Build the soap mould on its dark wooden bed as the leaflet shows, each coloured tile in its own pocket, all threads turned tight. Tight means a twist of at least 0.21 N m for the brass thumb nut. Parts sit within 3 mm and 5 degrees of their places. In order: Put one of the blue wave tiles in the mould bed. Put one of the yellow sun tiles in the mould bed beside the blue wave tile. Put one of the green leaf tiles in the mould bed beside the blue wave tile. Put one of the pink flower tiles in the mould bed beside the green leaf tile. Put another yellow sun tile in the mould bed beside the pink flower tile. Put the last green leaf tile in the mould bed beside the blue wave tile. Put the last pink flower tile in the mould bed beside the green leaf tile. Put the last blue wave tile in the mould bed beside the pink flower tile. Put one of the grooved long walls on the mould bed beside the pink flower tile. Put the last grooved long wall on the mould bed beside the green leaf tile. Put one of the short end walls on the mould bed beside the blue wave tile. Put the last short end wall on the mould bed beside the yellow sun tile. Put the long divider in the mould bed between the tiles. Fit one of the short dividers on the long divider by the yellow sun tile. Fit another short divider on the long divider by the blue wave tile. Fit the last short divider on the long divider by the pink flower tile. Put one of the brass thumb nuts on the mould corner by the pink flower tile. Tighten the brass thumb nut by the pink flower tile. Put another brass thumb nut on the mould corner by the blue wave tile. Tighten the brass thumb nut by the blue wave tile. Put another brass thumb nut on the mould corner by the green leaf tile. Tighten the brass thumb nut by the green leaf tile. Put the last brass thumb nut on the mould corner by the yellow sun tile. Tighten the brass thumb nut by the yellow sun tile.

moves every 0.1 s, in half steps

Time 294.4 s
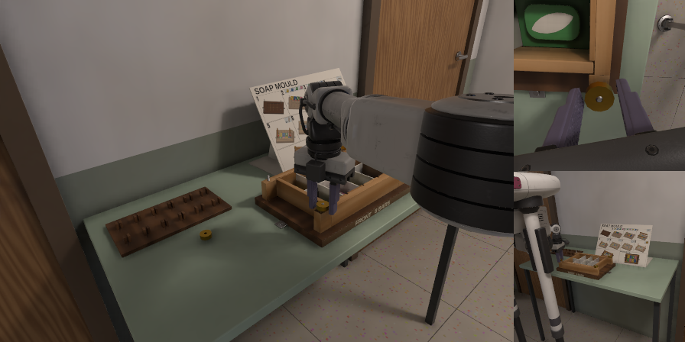C526 R527596391501600500579500439035e539527302

R500500500500384500500
R500500500500386500500e502494499
R500500500500386500500
R500500500500384500500
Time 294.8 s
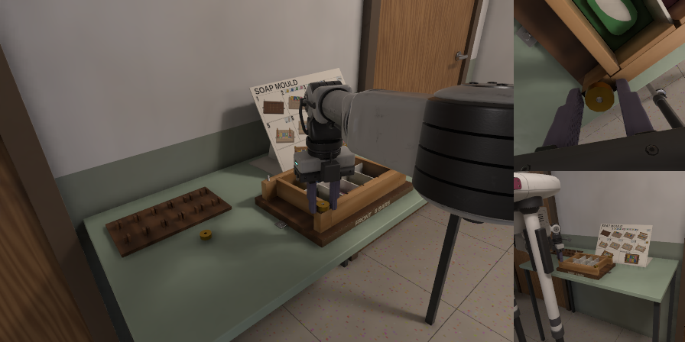C526 R527596391501600500598499518035e539525302

R502500499500384500500
R500500500500386500500e500494500
R500500500500386500500
R500502500500384500500
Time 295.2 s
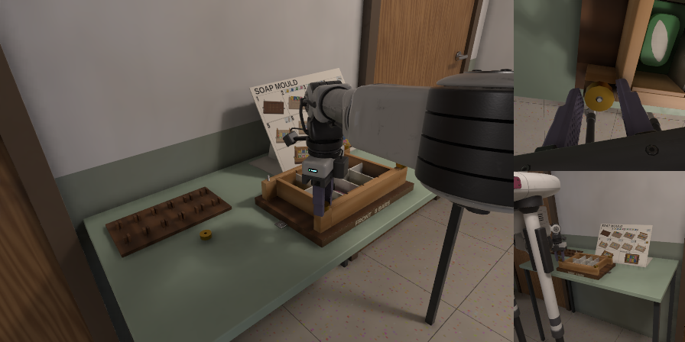C526 R527596391501600500552499585035e539523302

R500500500500384500500
R500500500500390500478
R500500500500416500500
R500500500499446498500
